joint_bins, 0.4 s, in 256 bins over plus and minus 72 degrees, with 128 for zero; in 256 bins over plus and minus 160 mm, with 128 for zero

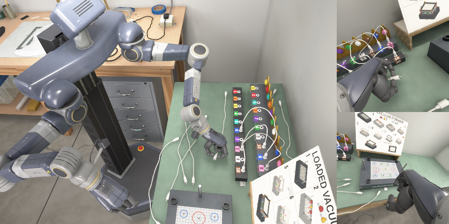R joints 91 86 -68 110 87 -72 33, 439 -353 258, 4 26 -97, 99 -17 0, 17, tips 17 25 107, 17 69 108, 6 44 74, -10 40 66, -21 40 59. L joints 22 78 -104 85 37 -62 111, 585 25 55, 13 -31 -94, -93 -37 0, 0, tips 17 -34 107, 23 -54 108, 6 -45 63, -10 -41 57, -22 -41 51. Torso joints 554. Base. Camera 792 -530 1032, -41 53 -74, 85 51 -11

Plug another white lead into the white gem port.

128 128 128 128 128 128 128 45 128 128 128 128 128 128 128 128 128 128 128 128 128 128 128 127 122 125 124 122 132 130 0 129 128 127 128 128 128 128 128 128 128 128 128 128 128 128 127 128 128 128
